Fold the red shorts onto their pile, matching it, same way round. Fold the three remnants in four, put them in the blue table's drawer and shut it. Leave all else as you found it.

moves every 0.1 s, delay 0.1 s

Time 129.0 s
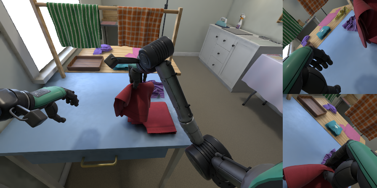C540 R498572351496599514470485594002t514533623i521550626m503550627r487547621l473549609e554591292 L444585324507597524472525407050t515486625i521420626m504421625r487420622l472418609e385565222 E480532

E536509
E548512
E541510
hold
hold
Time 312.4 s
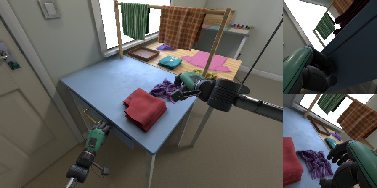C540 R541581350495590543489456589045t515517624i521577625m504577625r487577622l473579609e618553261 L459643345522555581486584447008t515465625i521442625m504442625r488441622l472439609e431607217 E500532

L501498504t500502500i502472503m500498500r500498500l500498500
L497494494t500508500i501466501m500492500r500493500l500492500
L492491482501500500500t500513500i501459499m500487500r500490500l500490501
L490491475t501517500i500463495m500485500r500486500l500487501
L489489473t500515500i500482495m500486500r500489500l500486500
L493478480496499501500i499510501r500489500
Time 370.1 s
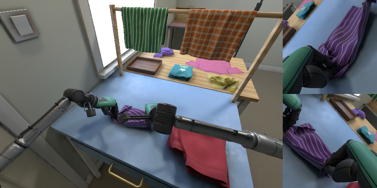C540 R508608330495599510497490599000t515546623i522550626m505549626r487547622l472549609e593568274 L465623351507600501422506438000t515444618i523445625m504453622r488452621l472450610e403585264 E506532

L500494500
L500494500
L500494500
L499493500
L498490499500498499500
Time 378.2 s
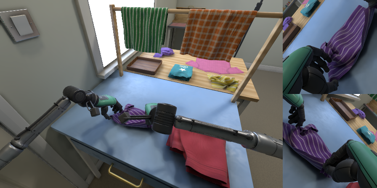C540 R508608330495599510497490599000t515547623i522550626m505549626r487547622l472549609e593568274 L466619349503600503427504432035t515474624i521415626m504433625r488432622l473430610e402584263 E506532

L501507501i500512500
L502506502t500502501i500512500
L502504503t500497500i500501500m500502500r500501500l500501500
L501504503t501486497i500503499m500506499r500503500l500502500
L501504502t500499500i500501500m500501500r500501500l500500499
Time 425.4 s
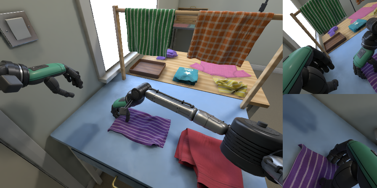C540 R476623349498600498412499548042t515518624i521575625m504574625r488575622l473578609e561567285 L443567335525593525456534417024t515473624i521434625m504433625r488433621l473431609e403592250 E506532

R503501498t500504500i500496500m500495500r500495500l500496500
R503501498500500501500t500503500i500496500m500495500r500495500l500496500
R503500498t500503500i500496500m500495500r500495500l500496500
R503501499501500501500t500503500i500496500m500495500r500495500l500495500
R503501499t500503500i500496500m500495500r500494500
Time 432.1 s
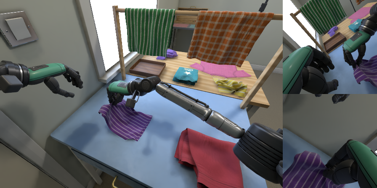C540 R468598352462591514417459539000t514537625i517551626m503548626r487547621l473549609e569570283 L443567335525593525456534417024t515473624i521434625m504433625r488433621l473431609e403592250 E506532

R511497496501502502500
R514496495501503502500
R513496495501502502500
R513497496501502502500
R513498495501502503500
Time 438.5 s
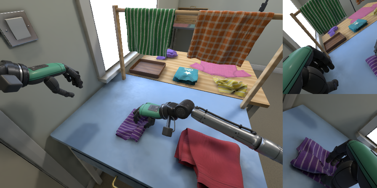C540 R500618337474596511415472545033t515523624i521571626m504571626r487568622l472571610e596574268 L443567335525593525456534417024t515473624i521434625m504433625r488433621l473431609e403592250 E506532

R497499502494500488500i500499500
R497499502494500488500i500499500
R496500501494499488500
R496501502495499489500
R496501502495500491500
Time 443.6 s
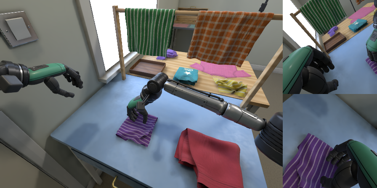C540 R497614339515598489413519545037t515521624i521572625m504573626r488573621l472574609e578562284 L443567335525593525456534417024t515473624i521434625m504433625r488433621l473431609e403592250 E506532

R497508502
R500508501
R500508500
R499505499
R499503500
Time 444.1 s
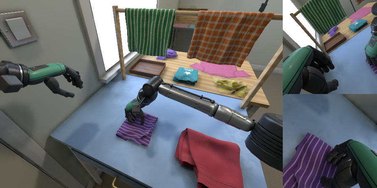C540 R495619340517598488413520545037t515521624i521572625m504573626r488573621l472574609e574563285 L443567335525593525456534417024t515473624i521434625m504433625r488433621l473431609e403592250 E506532

R500502500
R500502500
R498501501
R495500502
R494500503
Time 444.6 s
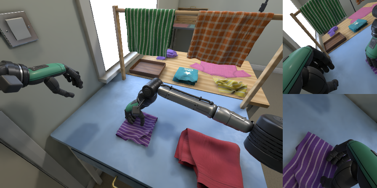C540 R494620340517598488413520545037t515521624i521572625m504573626r488573621l472574609e573564285 L443567335525593525456534417024t515473624i521434625m504433625r488433621l473431609e403592250 E506532

R495499503
R495499503
R494499503
R494500503e494496503
R495500503
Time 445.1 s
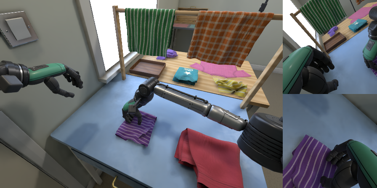C540 R491620342517598488413520545037t515521624i521572625m504573626r488573621l472574609e570564286 L443567335525593525456534417024t515473624i521434625m504433625r488433621l473431609e403592250 E506532

R495500502
R494499502
R494499503
R495499502
R497500501
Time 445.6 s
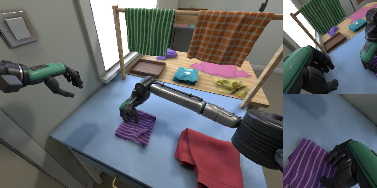C540 R488620344517598488413520545037t515521624i521572625m504573626r488573621l472574609e566562287 L443567335525593525456534417024t515473624i521434625m504433625r488433621l473431609e403592250 E506532

hold
R500500500
hold
R500499500
R500494500
R502489499
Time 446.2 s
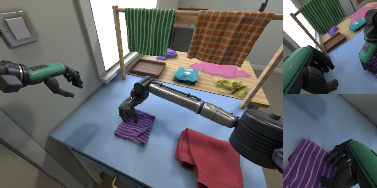C540 R487620344517598488413520545037t515521624i521572625m504573626r488573621l472574609e565562287 L443567335525593525456534417024t515473624i521434625m504433625r488433621l473431609e403592250 E506532

R506489497
R511491494
R515496492
R517501491
R512507493
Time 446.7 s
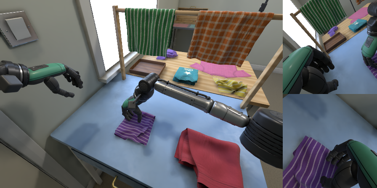C540 R492616341517598489413520545037t515521624i521572625m504573626r488573621l472574609e571561286 L443567335525593525456534417024t515473624i521434625m504433625r488433621l473431609e403592250 E506532

R506509497
R502509499
R501507500
R500505500
hold
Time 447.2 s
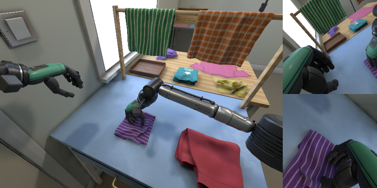C540 R495620340517598488413520545037t515521624i521572625m504573626r488573621l472574609e575564285 L444567335525593525456534417024t515473624i521434625m504433625r488433621l473431609e403592250 E506532

R498500501
R496500502
R495500502
R495499503
R495499503
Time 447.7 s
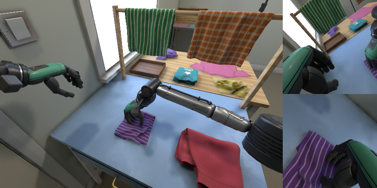C540 R493621341517598488413520545037t515521624i521572625m504573626r488573621l472574609e573564285 L443567335525593525456534417024t515473624i521434625m504433625r488433621l473431609e403592250 E506532

R495499502
R495500502
R495500503
R495500503
R495499502
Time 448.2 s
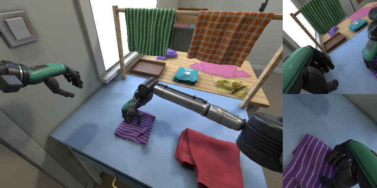C540 R491621342517598488413520545037t515521624i521572625m504573626r488573621l472574609e569564286 L443567335525593525456534417024t515473624i521434625m504433625r488433621l473431609e403592250 E506532

R497499501
hold
R500500500
hold
Rt500503500i500497500m500496500r500498500l500497500
R501496499t500505500i500495500m500494500r500496500l500495500
R501492499r500496500l500495500
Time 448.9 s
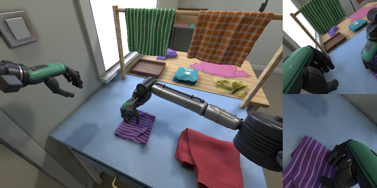C540 R490621343517598488413520545034t515522624i521571625m504571626r488572621l472573609e568563286 L443567335525593525456534417024t515473624i521434625m504433625r488433621l473431609e403592250 E506532

R501490499t500504500i500495500m500495499r500496500l500495500
R501490499t500504500r500496500
R501491499i500497500r500496500
R502491498t500505499i500498499m500498500r500493500l500494500e505494502
R508493491500499502500t500501500i500499500m500499500r500499500l500499500e516497498
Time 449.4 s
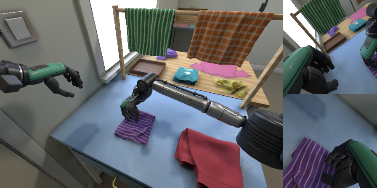C540 R490616342517598488413520545022t515528624i521565625m504565625r488565621l472567609e569562287 L443567335525593525456534417024t515473624i521434625m504433625r488433621l473431609e403592250 E506532

R515495482500499503500t500505499i500497499
R519496477500499503500t501511497i500494499m501498499
R519496477500499503500t500501500i500501500m501500500
R518496478500499503500t499496501i500503501l500501500
R518497478500499503500t499493502m500501501
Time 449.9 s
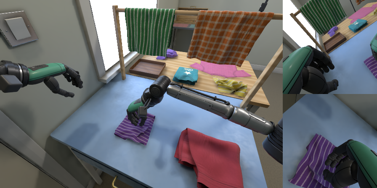C540 R498613332512599490411515544012t516535623i521561624m504563625r488565621l472566609e582562282 L443567335525593525456534417024t515473624i521434625m504433625r488433621l473431609e403592250 E506532

R518497478500499504500
R518497478500499504500
R516501483
R514505488
R512507491
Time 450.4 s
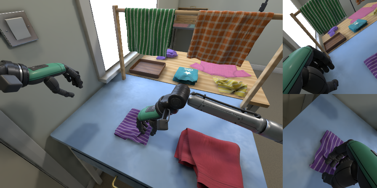C540 R507612322506599491410510543019t515530624i521564625m504564625r488565621l472567609e597564274 L443567335525593525456534417024t515473624i521434625m504433625r488433621l473431609e403592250 E506532

R512508491
R512508490
R512507491
R508507495
R502508498
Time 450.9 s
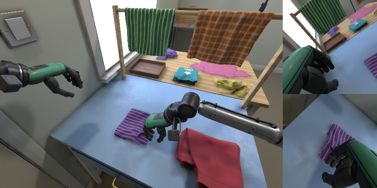C540 R514616317507599490410510543019t515530624i521564625m504564625r488565621l472567609e603565268 L443567335525593525456534417024t515473624i521434625m504433625r488433621l473431609e403592250 E506532

R500509500
R500508500
R500508500e500499501
R499508500
R498504502
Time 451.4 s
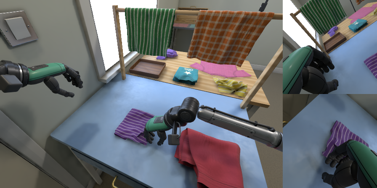C540 R514621317507599490410510542019t515530624i521564625m504564625r488565621l472567609e603566267 L443567335525593525456534417024t515473624i521434625m504433625r488433621l473431609e403592250 E506532

R495501502
R494499502
R493499502
R493500503
R494500503
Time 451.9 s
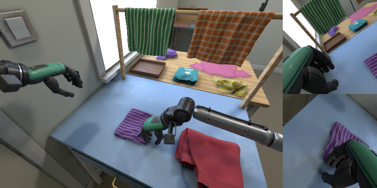C540 R511622318507599490410510542019t515530624i521564625m504564625r488565621l472567609e601566269 L443567335525593525456534417024t515473624i521434625m504433625r488433621l473431609e403592250 E506532

R494500502
R494499502
R494499503
R494500503
R493500502
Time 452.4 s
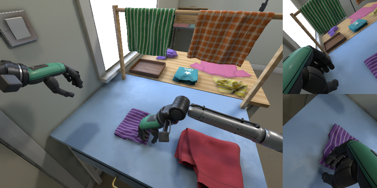C540 R508622320507599490410510542019t515530624i521564625m504564625r488565621l472567609e598567271 L443567335525593525456534417024t515473624i521434625m504433625r488433621l473431609e403592250 E506532

R494500502
hold
hold
R500499500
hold
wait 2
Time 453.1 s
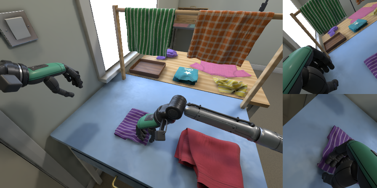C540 R506622320507599490410510542019t515530624i521564625m504564625r488565621l472567609e596567272 L443567335525593525456534417024t515473624i521434625m504433625r488433621l473431609e403592250 E506532

R500497500t500494500i500505500m500506500r500505500l500505500
R500493500t500489500i500511500m500511500r500511500l500511500
R500491500t500484500i500516500m500516500r500512500l500515500
R499492499t500482500i500518500m500517500r500514501l500517500
R496491500501500501500t500484500i500515500m500515500r500515500l501512500
R493489501503500503500r500512500
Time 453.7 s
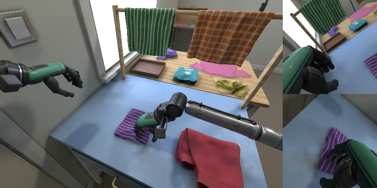C540 R506619320507599490410510543050t515515624i521580626m504580626r488578622l472583609e596566273 L443567335525593525456534417024t515473624i521434625m504433625r488433621l473431609e403592250 E506532

R491488502503500504500l501502500
R491489502503501503500l500502499
R491489502503501503500
R491490502503500504500l499503499
R486493502503500505500
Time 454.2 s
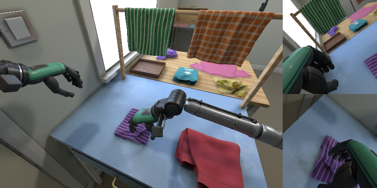C540 R501613321501600496410503544070t515504624i521589626m504589625r488589622l474588609e596566273 L443567335525593525456534417024t515473624i521434625m504433625r488433621l473431609e403592250 E506532

R481497503504500505500
R478499504504500505500
R478500503504500506500
R478499503504500506500
R479499504504500505500
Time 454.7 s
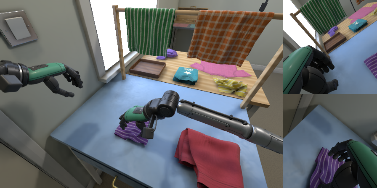C540 R490611323491600502410491543070t515504624i521589626m504589625r488589622l473590609e591569274 L443567335525593525456534417024t515473624i521434625m504433625r488433621l473431609e403592250 E506532

R478499504504500505500
R480500504504500505500e490504503
R487503503502500504500
R493506501501500502500
R496508501
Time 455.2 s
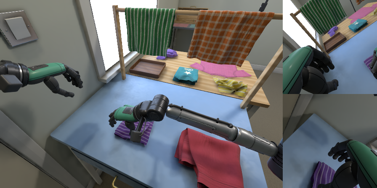C540 R480611326483598508411481542070t515504624i521589626m504589625r488590622l473590609e586572276 L443567335525593525456534417024t515473624i521434625m504433625r488433621l473431609e403592250 E506532

R497508502
R497508501
R497508501
R498508501
R499507500
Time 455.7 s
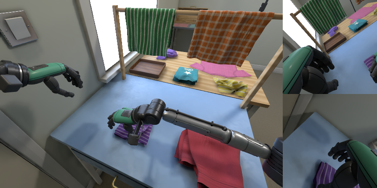C540 R478616327482598509412480542070t515504624i521589625m504589625r488590622l473590609e583574276 L443567335525593525456534417024t515473624i521434625m504433625r488433621l473431609e403592250 E506532

R500507500
R501508500
R501507500
R500505500
hold
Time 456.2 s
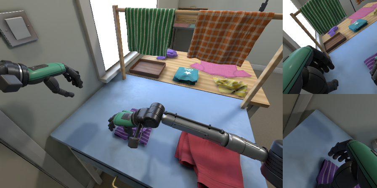C540 R478620327482598509412480542070t515504624i521589626m504589625r488590622l473590609e583575275 L443567335525593525456534417024t515473624i521434625m504433625r488433621l473431609e403592250 E506532

hold
hold
R498500500
R496500501
R495500502t501501500
R495500502
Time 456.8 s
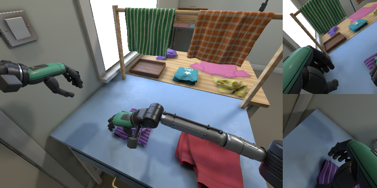C540 R477620327482598509412480542070t514504624i521589625m504589625r488590622l473590609e582576276 L443567335525593525456534417024t515473624i521434625m504433625r488433621l473431609e403592250 E506532

R495500502
R496500502
R497500501
hold
hold
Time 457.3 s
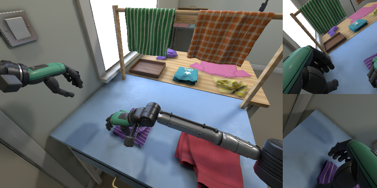C540 R474620328482598509412480542069t515504624i521589625m504589625r488590622l473590609e580576276 L443567335525593525456534417024t515473624i521434625m504433625r488433621l473431609e403592250 E506532

hold
hold
R500495500
R500490501
R499487508
R498487516
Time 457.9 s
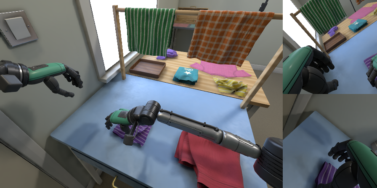C540 R474618328482598509412480542069t515505624i521589626m504589625r488590622l473590609e580575277 L443567335525593525456534417024t515473624i521434625m504433625r488433621l473431609e403592250 E506532

R496492524
R495499527
R497505520
R500508510
R501508503
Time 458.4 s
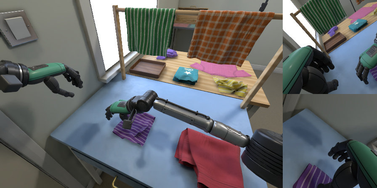C540 R473617340482598508412481542069t515505624i521589625m504589625r488590622l473590609e574572281 L444567335525593525456534417024t515473624i521434625m504433625r488433621l473431609e403592250 E506532

R500506500
R498503501
R496501502
R495500503
R495500503
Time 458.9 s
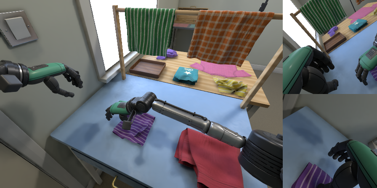C540 R472619341482598509412480542069t515505624i521589626m504589625r488590622l473590609e572573281 L443567335525593525456534417024t515473624i521434625m504433625r488433621l473431609e403592250 E506532

R495499503
R496499503
R496499503
R495500503
R495500503
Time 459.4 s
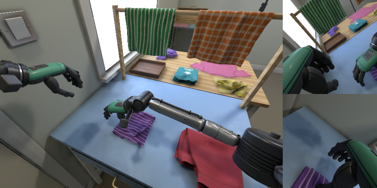C540 R469619342482598509412480542069t515505624i521589626m504589625r488590622l473590609e569573282 L443567335525593525456534417024t515473624i521434625m504433625r488433621l473431609e403592250 E506532

R495499502e495496503
R495499503
R495498503
R496493502
R498485501
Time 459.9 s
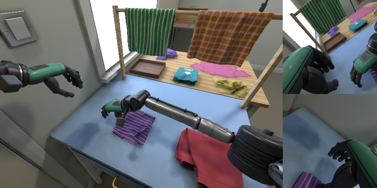C540 R466619344482598509412480542069t515505624i521589626m504589625r488590622l473590609e565571283 L443567335525593525456534417024t515473624i521434625m504433625r488433621l473431609e403592250 E506532

R500474502
R505466504500501500500
R520468501501507501500
R536475498502513503500
R544479497502516503500
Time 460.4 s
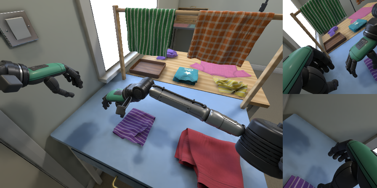C540 R472604345482598511415479548069t515505624i521589625m504589625r488590622l473590609e570567284 L444567335525593525456534417024t515473624i521434625m504433625r488433621l473431609e404592250 E506532

R545479497502516503500e542498485
R544480497502516503500e539497483
R543480497502516503500
R543480497502516503500
R544479497502516503500
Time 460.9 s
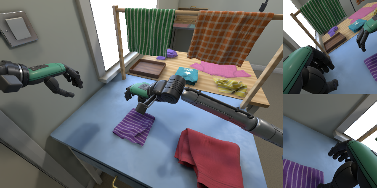C540 R496593344481596522435471570069t515505624i521589625m504589625r488590622l473590609e592567276 L443567335525593525456534417024t515473624i521434625m504433625r488433621l473431609e403592250 E506532

R544480497502516503500
R544480497502516503500
R544480497502516503500
R544479497502516503500e524489479
R544480498502516503500
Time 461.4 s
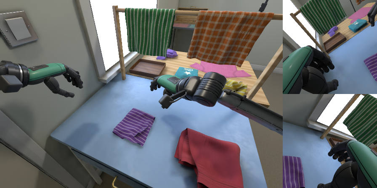C540 R520581343483593532461464585069t515505624i521589625m504589625r488590622l473590609e607565264 L443567335525593525456534417024t515473624i521434625m504433625r488433621l473431609e403592250 E506532

R541481498502515503500
R525489498501509501500
R508496499
hold
R499500501
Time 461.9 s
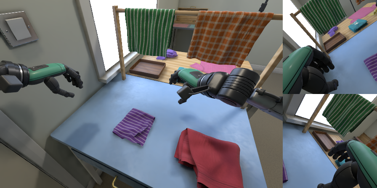C540 R534575342486592537477461589069t515505624i521589625m504589625r488590622l473590609e615561256 L443567335525593525456534417024t515473624i521434625m504433625r488433621l473431609e403592250 E506532

hold
hold
R490510491t500506500i500495500m500494500r500494500l500495500
R480521483499499500500t500512500i500489500m500489500r500489500l500490500
R476525480t500512500i500489500m500488500r500488500l500490500
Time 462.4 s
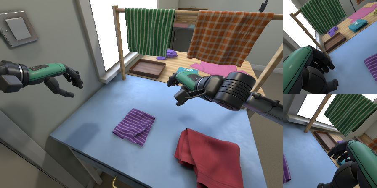C540 R531578340486592536477461589064t515507624i521587626m504586625r488587622l473586610e614562256 L443567335525593525456534417024t515473624i521434625m504433625r488433621l473431609e403592250 E506532

R475525480499499499500t500512500i500488500m500488500r500488500
R476524480499498499500t500501500i500499500m500499500r500494500l499497499
R476524481t500509499i500495499m500498499r500495500l499495500
R476524480499499499500t500501500i500496500m500497500l500497500e488515503
R476525480499499499500t500503500l500497500e487515504
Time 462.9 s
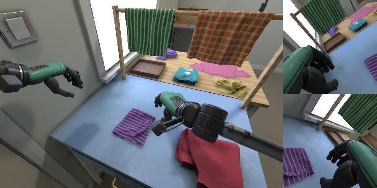C540 R518592329486593534474463589040t515520624i521575625m504576625r488573622l472576609e609571256 L443567335525593525456534417024t515473624i521434625m504433625r488433621l473431609e403592250 E506532

R476524481499499499500t500504500i500497500m500498500
R476524480t501516497i500493499m500496499
R477524480499499499500t500501500i500499500m500499500
R478523482i500501500
R486514489499499500500
